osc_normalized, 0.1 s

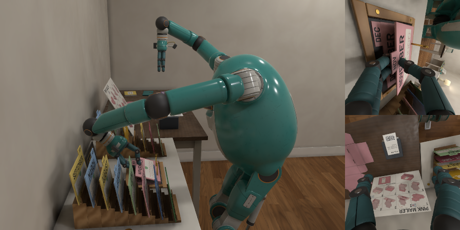R 386 -343 367, 1 0 -100, 0 100 0, 126, tips 0 -75 146, 12 74 147, -12 74 147. L 450 213 51, -73 -11 -67, -67 -7 74, 0, tips 0 -1 142, 12 -14 149, -12 -13 149. Base. Camera 285 1313 576, 2 -96 -28, -100 -3 1

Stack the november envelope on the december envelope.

[0.000, 0.000, 0.000, 0.000, 0.000, 0.000, -1.00, 0.000, 0.000, 0.000, 0.000, 0.000, 0.000, 0.000, 0.000, 0.000, 0.000, 0.000, 0.000, 0.000, 0.000, 0.000, 1.00, 0.000, 0.000, 0.000, 0.000, 0.000, 0.000, 0.000, 0.000, 0.000, 0.000, 0.000, 0.000]
